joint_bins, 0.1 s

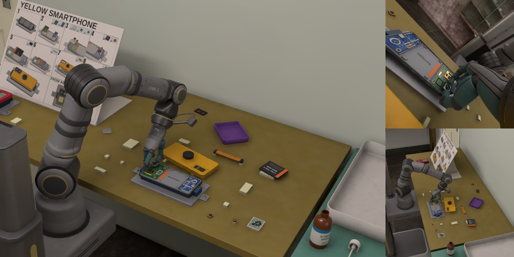R joints 58 13 40 109 -16 98 169, 295 -144 29, 0 0 -100, -100 5 0, 9, tips 14 23 91, 15 52 92, 5 38 53. Torso joints 384. Base. Camera -825 -854 991, 75 40 -53, 50 -87 6

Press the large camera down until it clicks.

128 128 128 128 128 128 128 33 128 129 128 128 128 128 128 128 129 128 128 128 128
